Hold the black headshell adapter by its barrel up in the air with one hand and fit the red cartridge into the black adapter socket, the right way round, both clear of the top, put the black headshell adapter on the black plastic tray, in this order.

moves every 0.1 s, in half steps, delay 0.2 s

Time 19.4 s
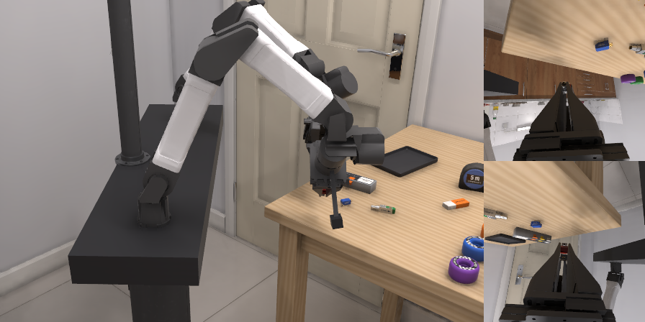C524 R542646521503568573400499505011 L542639538499562422600494493007

L499504493503500500500
L500504486
L500502480503498497500
L501502479504498496500
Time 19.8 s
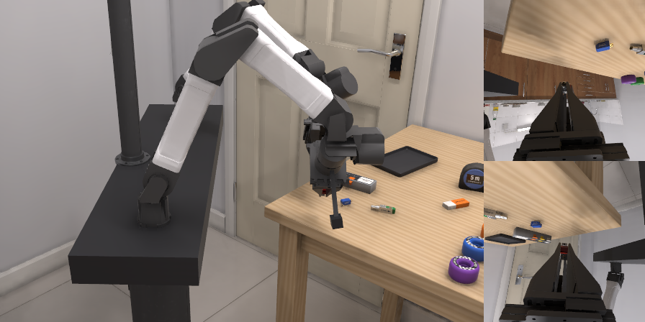C524 R542646521503568573400499505011 L542639537499563423600494493007

L501502479504498496500
L503504480501498496500
L501504482501498496500
L500504483501498499500
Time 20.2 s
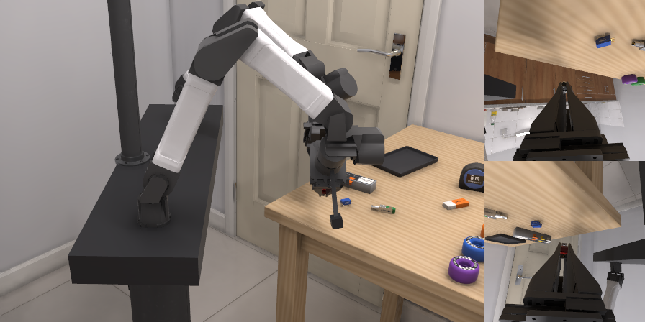C524 R542646521503568573400499505011 L542639533502565424599491494007

L500504486
L500504489
L501506490
L500508492
